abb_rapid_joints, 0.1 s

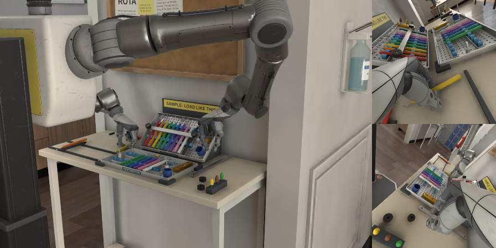R joints 83 79 -123 108 -29 29 79, 474 -271 116, 0 0 -100, 0 100 0, 6, tips 16 33 134, 18 62 135, 7 48 68, -11 46 60. L joints 83 53 -138 92 24 23 52, 563 217 2, -13 -3 -99, -24 97 0, 0, tips 18 -39 122, 19 -63 123, 7 -47 75, -10 -44 67. Torso joints 822. Camera -645 -1021 545, 77 59 -25, 60 -80 -1
T_ROB_R: MoveAbsJ [82.8,78.6,-123.2,108.2,-29.2,29.1,78.9], vmax, fine, tool0;
T_ROB_R: g_MoveTo 5.6;
T_ROB_R: Set_thumb [15.8,33.4,133.8];
T_ROB_R: Set_index [17.8,62.0,134.6];
T_ROB_R: Set_middle [7.0,48.3,68.1];
T_ROB_R: Set_ring [-10.8,46.4,59.9];
T_ROB_L: MoveAbsJ [82.9,52.7,-137.6,92.1,24.1,22.7,52.4], vmax, fine, tool0;
T_ROB_L: g_MoveTo 0.0;
T_ROB_L: Set_thumb [17.8,-38.8,121.8];
T_ROB_L: Set_index [19.1,-62.5,122.9];
T_ROB_L: Set_middle [6.9,-47.2,75.4];
T_ROB_L: Set_ring [-10.4,-43.6,66.9];
Set_torso [821.9];

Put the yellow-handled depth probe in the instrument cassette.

T_ROB_R: g_MoveTo 5.1;
T_ROB_R: Set_thumb [16.0,33.4,133.9];
T_ROB_R: Set_index [17.7,62.1,134.6];
T_ROB_R: Set_middle [7.0,48.3,68.0];
T_ROB_R: Set_ring [-10.8,46.4,59.8];
T_ROB_L: MoveAbsJ [83.7,53.1,-138.0,92.7,23.9,22.8,52.8], vmax, fine, tool0;
T_ROB_L: Set_thumb [17.6,-43.2,120.0];
T_ROB_L: Set_index [19.7,-58.2,121.1];
T_ROB_L: Set_middle [6.9,-47.2,72.4];
T_ROB_L: Set_ring [-10.4,-43.6,63.9];
